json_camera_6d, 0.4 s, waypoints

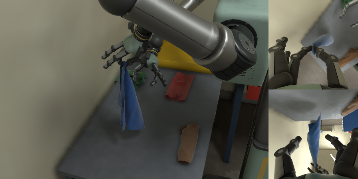R 45 -40 1370, -28 89 -36, 93 17 -31, 69, tips 0 -44 145, 23 102 129, 0 43 147, -23 102 129. L -36 -100 1076, -40 56 72, 89 7 44, 0, tips 0 7 145, 23 -78 145, 0 -7 148, -23 -78 145. Base. Camera 998, -7 -79 -61
{"right": {"position": [0.045, -0.040, 1.370], "rotation": [0.215, 0.423, 0.880, 0.935, 0.172, -0.311], "gripper": 0.069, "thumb": [0.000, -0.044, 0.145], "index": [0.023, 0.102, 0.129], "middle": [0.000, 0.043, 0.147], "ring": [-0.023, 0.102, 0.129]}, "left": {"position": [-0.036, -0.100, 1.076], "rotation": [-0.197, -0.822, 0.534, 0.894, 0.073, 0.442], "gripper": 0.000, "thumb": [0.000, 0.007, 0.145], "index": [0.023, -0.078, 0.145], "middle": [0.000, -0.007, 0.148], "ring": [-0.023, -0.078, 0.145]}, "base": [0.000, 0.000, 0.000]}

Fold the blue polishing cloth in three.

{"right": {"position": [0.045, -0.040, 1.370], "rotation": [0.216, 0.422, 0.880, 0.935, 0.172, -0.312], "gripper": 0.070, "thumb": [0.000, -0.045, 0.145], "index": [0.023, 0.102, 0.129], "middle": [0.000, 0.043, 0.147], "ring": [-0.023, 0.103, 0.129]}, "left": {"position": [-0.034, -0.071, 1.099], "rotation": [-0.180, -0.819, 0.544, 0.889, 0.101, 0.447], "gripper": 0.000, "thumb": [0.000, -0.013, 0.134], "index": [0.023, -0.078, 0.145], "middle": [0.000, 0.026, 0.129], "ring": [-0.023, -0.078, 0.145]}, "base": [0.000, 0.000, 0.000]}
